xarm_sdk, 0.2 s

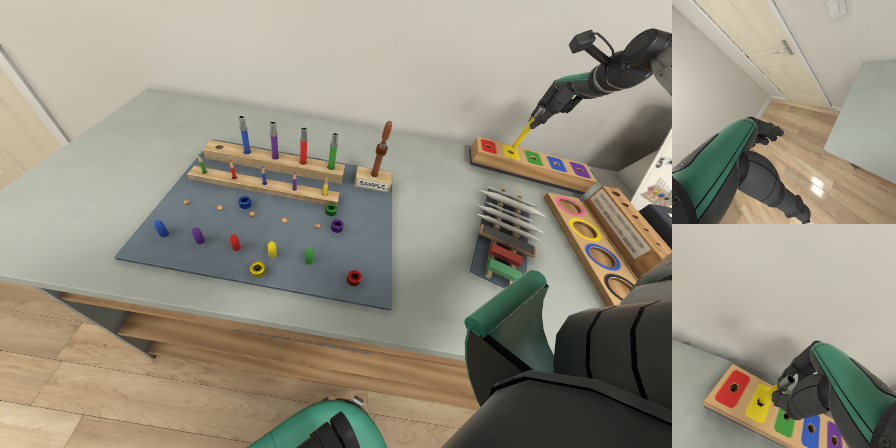R 408 -811 939, 14 7 -99, 67 -74 4, 2, tips 16 35 124, 16 58 126, 6 45 63, -10 43 56, -22 42 51. L 484 287 1290, 0 0 -100, -95 -30 0, 96, tips 15 12 123, 21 -106 124, 4 -106 125, -13 -107 122, -28 -104 102. Base. Head -32 39. Camera 165 -46 1209, 50 -42 -76, -52 -84 12
right.set_servo_cartesian([407.5, -811.5, 939.4, 177.5, -8.7, 42.3])
right.set_gripper_position(14)
right.move_thumb(16.0, 35.0, 124.3)
right.move_index(15.8, 57.9, 125.6)
right.move_middle(6.4, 45.2, 63.0)
right.move_ring(-10.2, 42.7, 56.1)
right.move_little(-21.8, 41.9, 50.9)
left.set_servo_cartesian([484.2, 287.4, 1289.7, -179.9, 0.0, -72.6])
left.set_gripper_position(850)
left.move_thumb(15.1, 12.0, 123.1)
left.move_index(21.1, -105.7, 124.2)
left.move_middle(4.0, -106.2, 125.3)
left.move_ring(-12.5, -106.9, 121.5)
left.move_little(-28.1, -104.4, 102.2)
base.move(0.0, 0.0, 0.0)
head.move(-32.4, 39.1)

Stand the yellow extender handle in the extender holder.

right.set_servo_cartesian([407.2, -812.4, 936.9, 177.5, -8.7, 42.3])
right.set_gripper_position(0)
right.move_thumb(17.3, 45.2, 121.3)
right.move_index(17.6, 47.8, 122.4)
right.move_middle(6.4, 45.2, 62.9)
right.move_ring(-10.6, 42.2, 55.7)
right.move_little(-21.1, 41.1, 51.4)
left.set_servo_cartesian([484.4, 287.5, 1289.5, -179.9, 0.0, -72.6])
head.move(-32.4, 39.0)
